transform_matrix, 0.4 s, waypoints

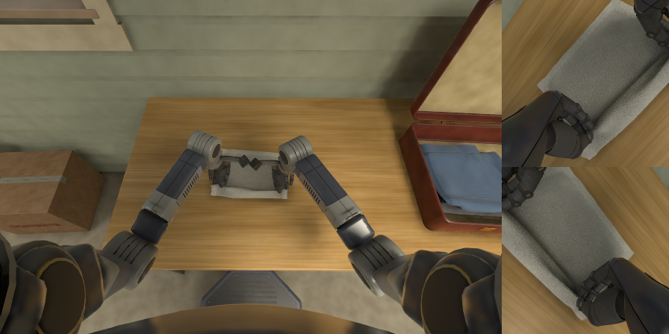R 430 -90 834, -45 -8 -89, 88 15 -46, 0, tips 16 44 122, 21 59 126, 4 56 125, -12 52 122, -27 54 109. L 444 108 837, -44 10 -89, -87 21 45, 0, tips 16 -45 122, 22 -58 125, 4 -56 124, -12 -52 122, -27 -54 109. Base. Head 1 60. Camera 100 1 1561, 50 1 -87, 2 -100 0
right matrix: -0.175 0.875 -0.451 0.430 0.985 0.154 -0.083 -0.090 -0.003 -0.458 -0.889 0.834; gripper: 0.000; thumb: 0.016 0.044 0.122; index: 0.021 0.059 0.126; middle: 0.004 0.056 0.125; ring: -0.012 0.052 0.122; little: -0.027 0.054 0.109
left matrix: -0.234 -0.869 -0.436 0.444 -0.972 0.210 0.104 0.108 0.001 0.449 -0.894 0.837; gripper: 0.000; thumb: 0.016 -0.045 0.122; index: 0.022 -0.058 0.125; middle: 0.004 -0.056 0.124; ring: -0.012 -0.052 0.122; little: -0.027 -0.054 0.109
base: 0.000 0.000 0.000
head: 0.018 1.048

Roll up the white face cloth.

right matrix: -0.173 0.838 -0.518 0.448 0.985 0.148 -0.090 -0.090 0.001 -0.525 -0.851 0.831; thumb: 0.019 0.067 0.111; index: 0.020 0.042 0.119; middle: 0.004 0.049 0.122
left matrix: -0.235 -0.831 -0.505 0.461 -0.972 0.200 0.124 0.108 -0.002 0.520 -0.854 0.834; thumb: 0.018 -0.066 0.111; index: 0.020 -0.043 0.119; middle: 0.005 -0.049 0.121
head: 0.020 1.046
